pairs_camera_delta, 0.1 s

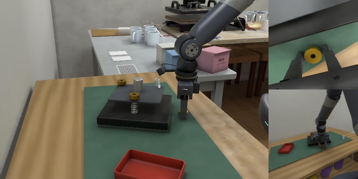R 166 77 943, 0 93 37, 18 -37 91, 40. Base. Camera 444, 0 -93 -37

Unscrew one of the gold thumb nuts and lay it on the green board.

position x=+0 y=+0 z=+0 rotation rx=+0.1 ry=-0.1 rz=-0.1 grip=+3 | base forward=+0 left=+0 turn_left=+0.0
